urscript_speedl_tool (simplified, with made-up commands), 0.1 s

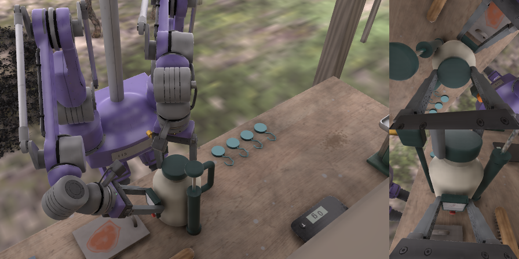R -99 752 534, 64 64 43, 56 0 -83, 52. L -40 668 574, 0 100 0, -98 0 22, 69. Camera 845, 0 69 72, 100 -1 0

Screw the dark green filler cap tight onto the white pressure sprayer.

right: speedl(in_tool([0.000, 0.000, 0.000, 0.00, 0.00, 0.00]), a=5)
right: rq_move(122)
left: speedl(in_tool([0.001, 0.001, 0.023, 0.00, 0.00, 0.62]), a=5)
left: rq_move(67)
